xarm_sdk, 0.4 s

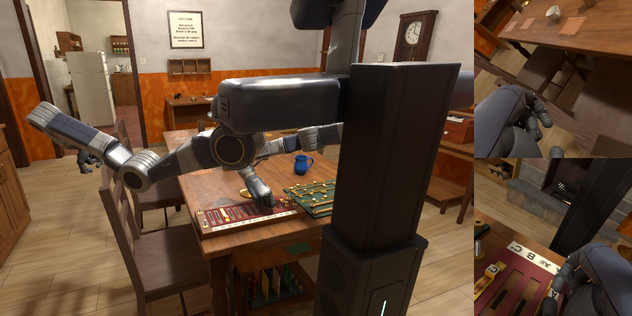R 391 -20 799, -9 -29 -95, -99 -9 12, 2, tips 19 34 106, 19 56 107, 7 45 63, -10 43 56, -22 42 51. L 491 588 1013, 0 -1 -100, -88 47 0, 13, tips 17 -27 107, 17 -67 108, 6 -43 74, -10 -40 66, -21 -39 60. Base. Camera -449 394 1375, 88 -30 -36, -32 -95 -1
right.set_servo_cartesian([391.0, -20.3, 799.2, 172.8, -15.9, -83.1])
right.set_gripper_position(18)
right.move_thumb(19.1, 33.7, 106.4)
right.move_index(18.6, 56.3, 107.3)
right.move_middle(6.6, 45.3, 62.7)
right.move_ring(-9.8, 43.0, 56.0)
right.move_little(-21.8, 42.0, 50.9)
left.set_servo_cartesian([491.1, 587.5, 1013.4, -179.9, -0.3, -118.3])
left.set_gripper_position(116)
left.move_thumb(17.2, -27.0, 106.7)
left.move_index(17.3, -66.8, 108.0)
left.move_middle(6.2, -43.3, 74.2)
left.move_ring(-9.8, -40.4, 66.3)
left.move_little(-21.4, -38.9, 59.9)
base.move(0.0, 0.0, 0.0)

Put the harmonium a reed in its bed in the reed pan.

right.set_servo_cartesian([393.3, -18.5, 794.1, 175.1, -16.3, -83.7])
right.set_gripper_position(0)
right.move_thumb(19.8, 42.1, 102.2)
right.move_index(20.4, 47.4, 101.9)
right.move_middle(6.6, 44.9, 62.9)
right.move_ring(-10.1, 42.4, 55.9)
right.move_little(-21.4, 42.1, 50.8)
left.set_servo_cartesian([491.1, 587.8, 1013.2, -179.9, -0.4, -118.3])
left.set_gripper_position(118)
left.move_thumb(17.2, -26.8, 106.8)
left.move_index(16.8, -66.9, 108.3)
left.move_middle(6.2, -43.7, 73.9)
left.move_little(-21.1, -38.9, 60.1)
